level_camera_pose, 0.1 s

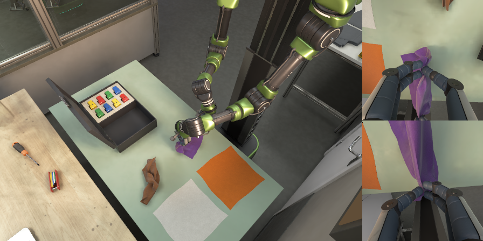R 173 1114 744, -1 100 1, -69 -1 73, 0, tips 0 -8 144, 12 9 146, -12 8 146. L 37 1113 612, -1 100 1, -67 -2 74, 0, tips 0 8 144, 12 -8 145, -12 -7 146. Base. Camera 2084, 2 83 55, 100 -3 0
R543779436499600501431499573000t500500500i500500500m500500500 L509778403499600501433498574000t500500500i500500500m500500500 B500500500

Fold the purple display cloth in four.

R546772433499600500432499573000t500501500i500500499m500499499 L511772401499600500432499574000t500499499m500500499
